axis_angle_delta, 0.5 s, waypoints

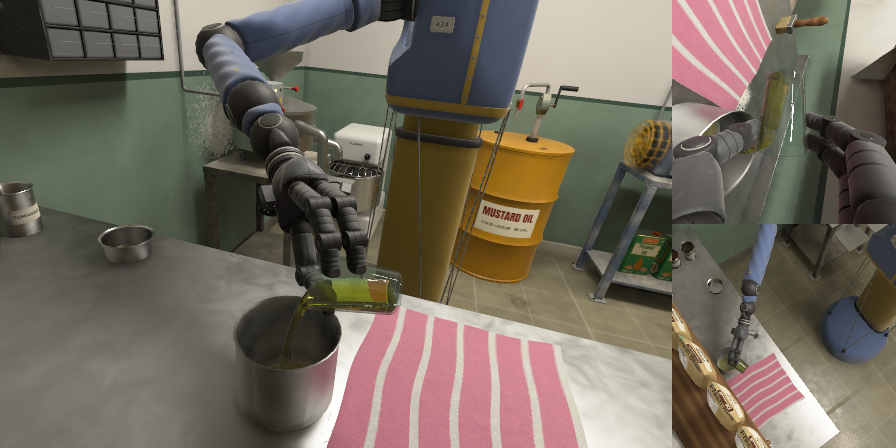R 1052 -84 1055, 70 61 -37, 28 24 93, 53, tips 0 -40 176, 15 35 178, -15 36 178. Camera 1388 -3 1288, -88 -22 -43, -28 96 9

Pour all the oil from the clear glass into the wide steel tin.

position: 0.3 -0.9 0.2; rotation: 0.93 0.36 0.00 16.2; gripper: 3.9; thumb: 0.0 2.4 -0.7; index: 0.0 -1.9 -0.5; middle: 0.0 -1.9 -0.5
